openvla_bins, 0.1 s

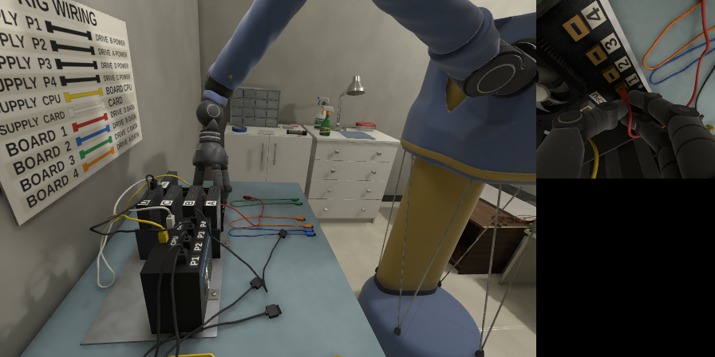R -167 76 688, 1 100 -2, 89 -2 -46, 0, tips 0 -8 175, 15 12 179, -15 3 176. Base. Camera 1231, 7 -91 -41

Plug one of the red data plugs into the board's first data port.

128 128 128 128 128 128 0 128 128 128 128 127 127 128 127 127 128 128 128
